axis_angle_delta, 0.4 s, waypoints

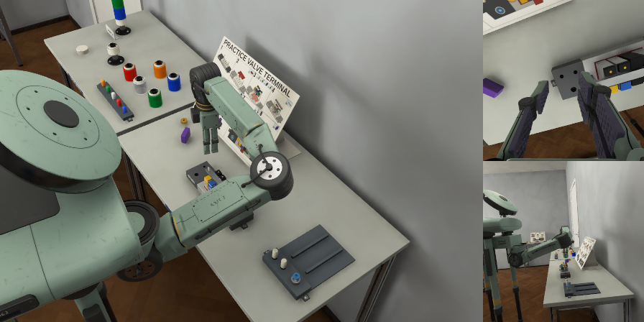R 559 324 133, -1 -1 -100, -21 -98 1, 41. Base. Camera 152 -645 1115, 33 62 -71, 88 -47 1

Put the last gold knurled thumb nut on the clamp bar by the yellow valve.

position: 0.6 9.1 -0.1; rotation: 0.01 0.00 1.00 48.0
base: 0.0 0.0 0.0
